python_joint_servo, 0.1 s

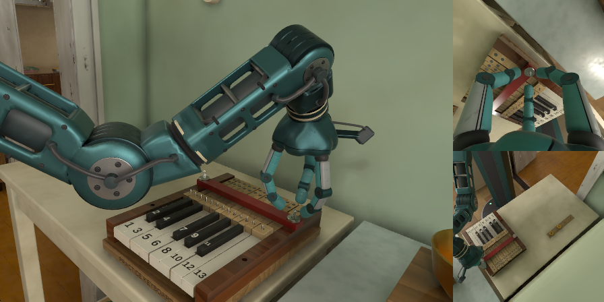R joints -17 50 79 29 -98 145, 600 213 100, 0 1 -100, -44 -90 -1, 32, tips 0 -24 153, 21 12 152, -21 12 153. Torso joints 597. Base. Camera 513 -300 358, -6 94 -33, 99 8 6
arm.servo_j([-0.296, 0.875, 1.375, 0.498, -1.706, 2.531])
arm.gripper.move(0.032)
arm.move_thumb(0.000, -0.024, 0.153)
arm.move_index(0.021, 0.012, 0.152)
arm.move_middle(-0.021, 0.012, 0.153)
torso.move(0.597)
base.move(0.000, 0.000, 0.000)

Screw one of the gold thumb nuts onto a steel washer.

arm.servo_j([-0.320, 0.968, 1.286, 0.580, -1.805, 2.410])
arm.gripper.move(0.037)
arm.move_thumb(0.000, -0.027, 0.153)
arm.move_index(0.023, 0.013, 0.152)
arm.move_middle(-0.023, 0.013, 0.153)
